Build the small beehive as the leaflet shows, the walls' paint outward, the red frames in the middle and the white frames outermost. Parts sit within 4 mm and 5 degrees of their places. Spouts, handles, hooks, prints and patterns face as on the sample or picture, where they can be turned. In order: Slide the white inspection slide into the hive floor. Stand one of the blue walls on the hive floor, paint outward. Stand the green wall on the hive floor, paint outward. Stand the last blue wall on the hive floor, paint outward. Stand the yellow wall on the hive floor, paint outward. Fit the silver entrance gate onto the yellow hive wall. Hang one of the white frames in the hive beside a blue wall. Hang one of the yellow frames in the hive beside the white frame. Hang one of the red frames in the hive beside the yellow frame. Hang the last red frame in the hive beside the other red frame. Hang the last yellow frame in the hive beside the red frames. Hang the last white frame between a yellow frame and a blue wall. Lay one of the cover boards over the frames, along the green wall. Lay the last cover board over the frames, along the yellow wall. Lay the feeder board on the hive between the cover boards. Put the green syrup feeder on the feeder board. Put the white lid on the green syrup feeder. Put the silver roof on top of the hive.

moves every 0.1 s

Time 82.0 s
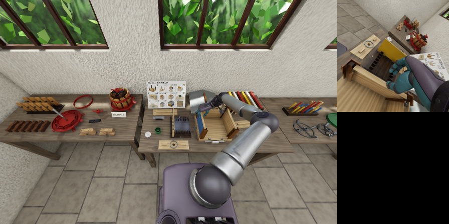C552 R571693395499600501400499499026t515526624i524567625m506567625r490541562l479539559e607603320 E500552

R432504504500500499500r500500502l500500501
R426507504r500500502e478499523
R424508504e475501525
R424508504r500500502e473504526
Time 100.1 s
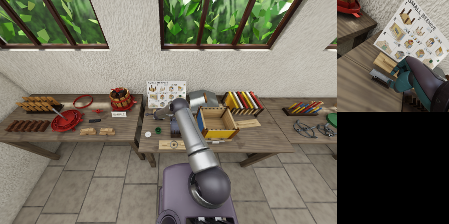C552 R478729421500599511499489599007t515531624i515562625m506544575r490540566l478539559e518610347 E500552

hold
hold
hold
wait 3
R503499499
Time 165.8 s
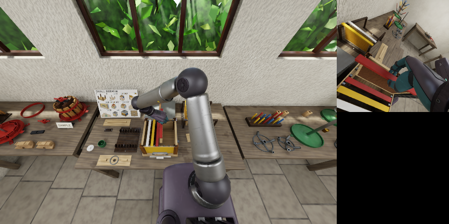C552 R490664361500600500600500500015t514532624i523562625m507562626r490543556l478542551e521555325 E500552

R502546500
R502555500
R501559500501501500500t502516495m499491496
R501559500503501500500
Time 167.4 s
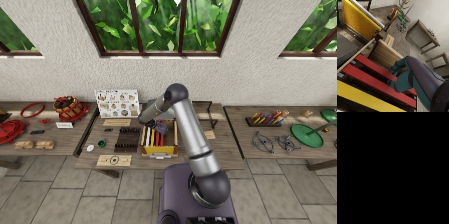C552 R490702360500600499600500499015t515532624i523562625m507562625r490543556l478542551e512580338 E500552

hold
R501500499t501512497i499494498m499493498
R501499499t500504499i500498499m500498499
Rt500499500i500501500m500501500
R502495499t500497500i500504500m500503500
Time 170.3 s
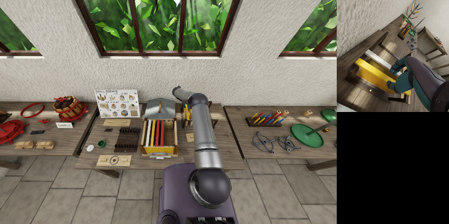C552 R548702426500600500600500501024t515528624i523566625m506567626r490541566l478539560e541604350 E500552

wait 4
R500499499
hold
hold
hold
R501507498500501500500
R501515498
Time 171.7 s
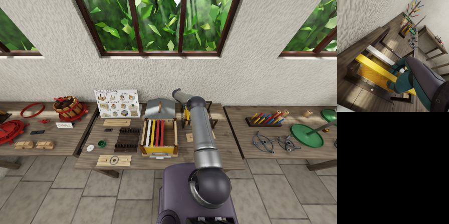C552 R548709426500600499600500500024t515528624i523566625m506567626r490541566l478539560e540610351 E500552

hold
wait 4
R502500499
Rm500500499
hold
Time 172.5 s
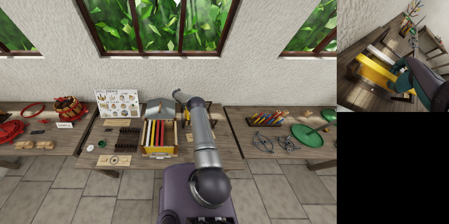C552 R548710426500600499600500500023t515528624i523566625m506566625r490541566l478539560e540611351 E500552

R502499499
Rm500501500
Rm500501501
hold
hold
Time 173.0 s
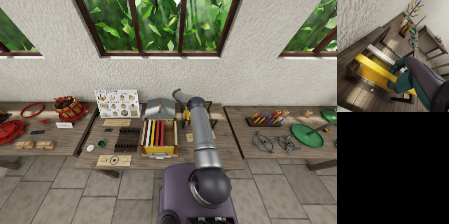C552 R548710426500600499600500500024t515528624i523566625m506567625r490541566l478539560e540611351 E500552

R500497498501500500500
R499496497
hold
hold
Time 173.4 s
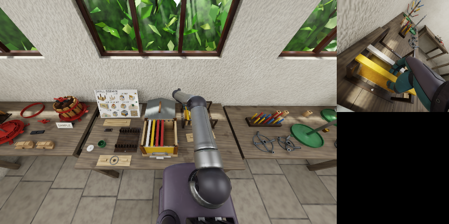C552 R548709426500600500600500500024t515528624i523566625m506567625r490541566l478539560e540610351 E500552

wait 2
Rt500504500i500496500m500495500
hold
Rt500504500i500496500m500494500
Rt500501500i500502500m500500499
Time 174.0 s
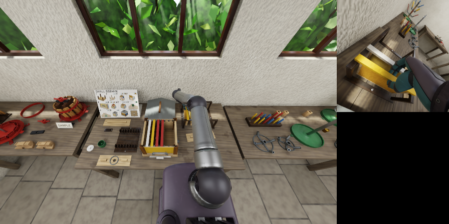C552 R548709426500600500600500500018t515530625i523563625m506563626r490541566l478539560e540609351 E500552

Rt500506498i500498499m500497498l501500499
R501498499t501513496i499495498m500495497r500500497l501500497
R501496499t501517495i499491498m499491497e494498500
R501492499t501515495i499492498r500500497e495495500
R500482499r500500497l500500498e497487499
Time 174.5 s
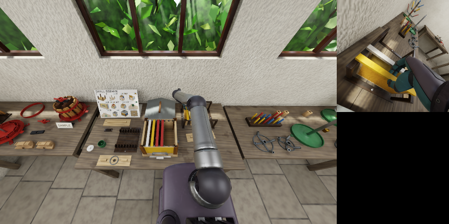C552 R548709426500600500600500500015t515532624i523563625m506562625r490540563l479539557e540609350 E500552

R500471499l500500498e501479498
R501456499m500492497r500500497l501500498e506469496
R501442499r500500497l501501498e506460494
R501432499
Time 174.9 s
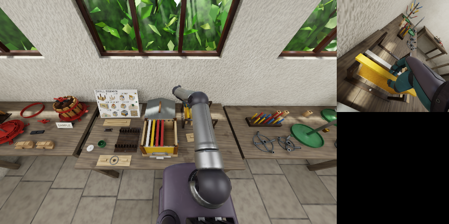C552 R548698426500600500600500500015t515532624i523563625m506562625r490540560l479540554e541600349 E500552

R501427498r500501497l500500498
R498426495l500500498
R495427491
R489432483
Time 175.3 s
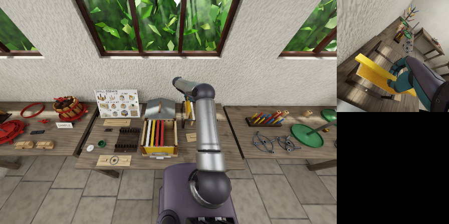C552 R547675425500600501600500500015t515532624i523563625m506562625r490541557l479540552e543584345 E500552

R482441473r499501499l500501499
R473455461
R466469451500500499500
R460483445e487461475
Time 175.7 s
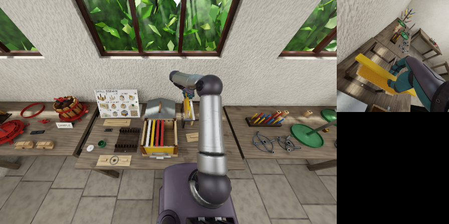C552 R540660415500600501600500500015t515532624i523563625m506562625r490542556l478541551e542569338 E500552

R458492441
R457498440
R457501440
R457502440
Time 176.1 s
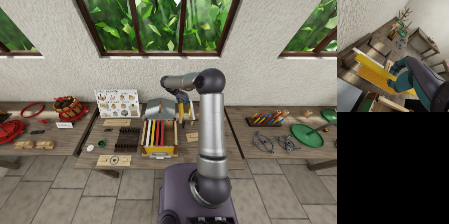C552 R526658398501600501600499500015t515532624i523563625m506562625r490542556l478541551e538559331 E500552

R457502440
R457502439
R458502439
R458503440
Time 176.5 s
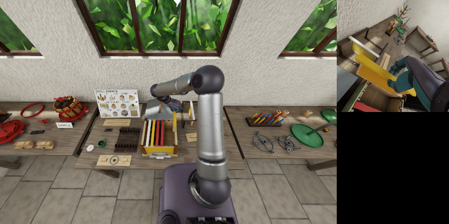C552 R513659379501600501600499500015t515532624i523563625m506562625r490542556l478541551e533553326 E500552

R460503443
R465503451
R473502461
R484501475
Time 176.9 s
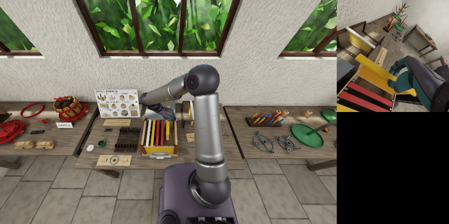C552 R501660364501600501600499500015t515532624i523563625m506562625r490542556l478541551e528551323 E500552

hold
R498499494
hold
hold
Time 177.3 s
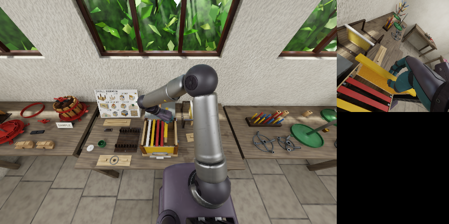C552 R499661360501600501600499500015t515532624i523563625m506562625r490542556l478541551e527551322 E500552

hold
R502508499499498500500
R502519499499497501500
R502535499
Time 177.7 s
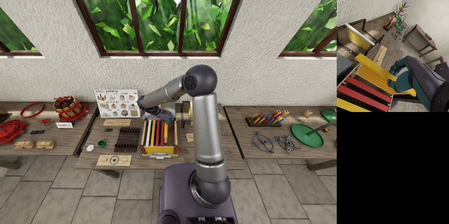C552 R499663360501600500600499501015t515532624i523563625m506562625r490542556l478541551e527552323 E500552

R502547499e486525520
R502555499501499500500
R501559499
R501558499503500500500
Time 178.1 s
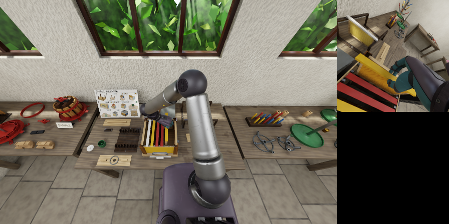C552 R499679360500600500600500503015t515532624i523563625m506562625r490542556l478541551e522560330 E500552

R501555500503500500500
R502546500
R501536499502500500500
R501524496
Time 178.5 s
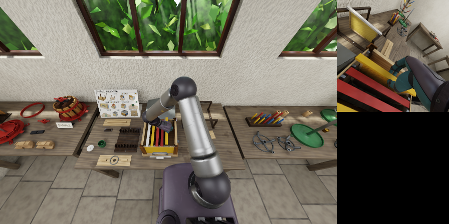C552 R499694361500600502600500503015t515532624i523563625m506562625r490542556l478541551e517571335 E500552

R501515495500500501500
R501508495498500500500
R501505497497500500500
R501505500
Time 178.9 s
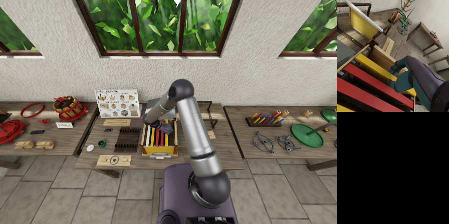C552 R499699360500600501600500503015t516532624i523563625m506562625r490542556l478541551e516574337 E500552

R501506501
R501505501t500514496i499491497r500501499l500501500
hold
hold
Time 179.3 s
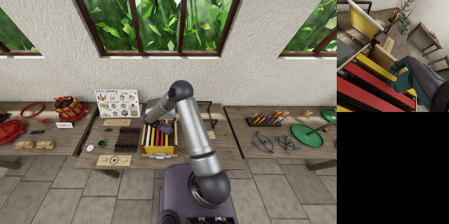C552 R499701360500600500600500503015t515532624i524562625m506562625r490542556l478542551e516576338 E500552

hold
hold
R501499499t500508498i499496499m500496499
Rt500500499i500500501m500499500
R502498499t500498500i500502500m500502500
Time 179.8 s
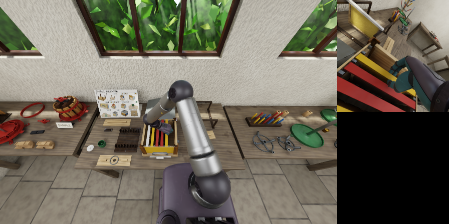C552 R499701360500600500600500503017t515531624i523563626m506563626r490543556l478542551e516576338 E500552

R503496499t500497500i500503500m500503500
R503488499
R504478501i500501500m500502500
R508465506r500499502l500499501
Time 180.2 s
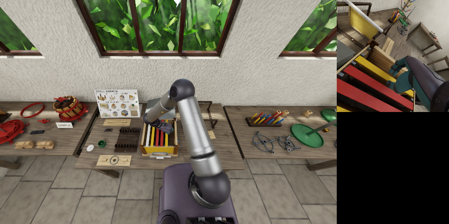C552 R500697360500600500600500503022t515528624i523565625m506565626r490543556l478542551e517574337 E500552

R513457512t500499500m500501500r500498506l501498505
R523460523i500501500r500499505l500499503
R532470533r500499503l501498505
R541486543r500499505l501499504
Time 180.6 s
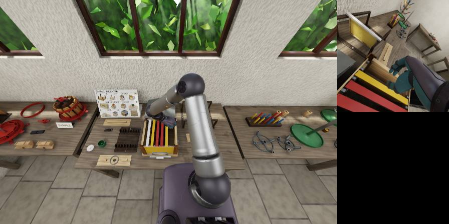C552 R506686368500600500600500503023t515528624i523566625m506566626r490541561l478540556e524566335 E500552

R547500550e524507509
R550511553500501500500r500500504l500500502e522516514
R552516554l500500501
R552518554l500500501
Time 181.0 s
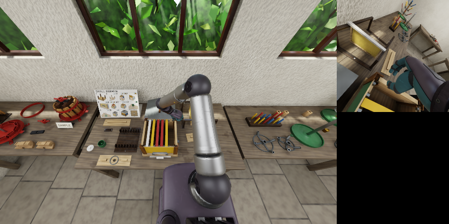C552 R521689384500600499600500502024t515528624i523566625m506566626r490540565l479539559e531569338 E500552

R552518554r500500501
R552518554
R552517555
R553516555
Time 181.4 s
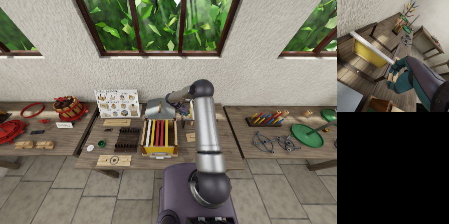C552 R537694402500600499600500502024t515528624i523566625m506566626r490540566l479539559e538579343 E500552

R552515555
R552514554
R550514552501501500500
R544512545
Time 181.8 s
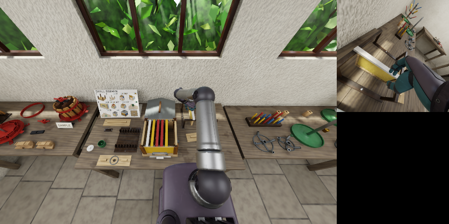C552 R552699419500600499600500501024t515528624i523566625m506566626r490540566l479539560e545592348 E500552

R534509536
R522505522
hold
R504500503
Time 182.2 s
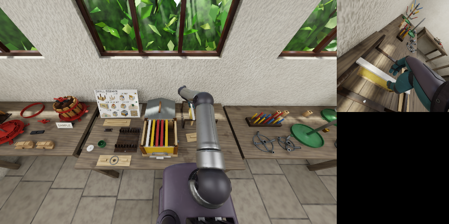C552 R559701426500600499600500501024t515528624i523566625m506566626r490540566l479539560e547602350 E500552

hold
hold
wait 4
R499499499
hold
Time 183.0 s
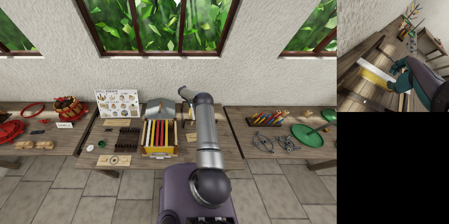C552 R559701427500600500600500501024t515528624i523566625m506566626r490540566l479539560e547603350 E500552

hold
hold
hold
R503504497
R505510497500500501500
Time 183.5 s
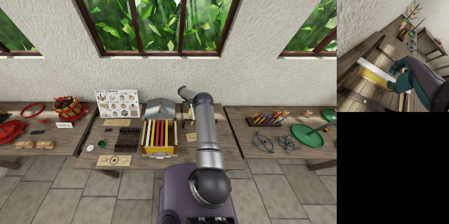C552 R559702426500600500600500501024t515528624i523566625m506566626r490540566l479539560e547603350 E500552

R507515496500501501500
R506517497
R504517498
R502516498
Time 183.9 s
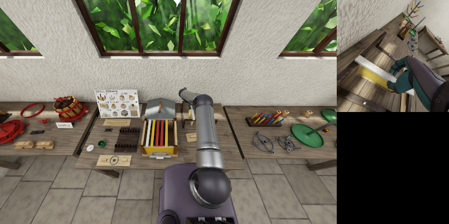C552 R561707426500600500600500500024t515528624i523566625m506566626r490540566l479539560e547606350 E500552

hold
hold
hold
hold
Rt500504500i500495500m500494499
